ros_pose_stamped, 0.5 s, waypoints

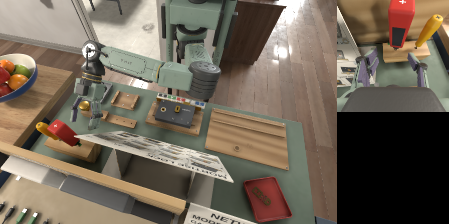R 723 -281 151, 76 -7 -65, -9 -100 0, 76. Base. Camera 931 109 687, -51 -17 -84, -28 96 -2
pose: {position: {x: 0.7231, y: -0.2814, z: 0.1509}, orientation: {x: 0.907, y: -0.040, z: 0.420, w: 0.018}}
gripper: {position: 0.0762}
base: {forward: 0.0000, left: 0.0000, turn_left: 0.000}

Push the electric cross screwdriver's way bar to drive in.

pose: {position: {x: 0.7923, y: -0.2992, z: 0.1239}, orientation: {x: 0.894, y: -0.045, z: 0.444, w: 0.020}}
base: {forward: -0.0001, left: 0.0001, turn_left: 0.000}
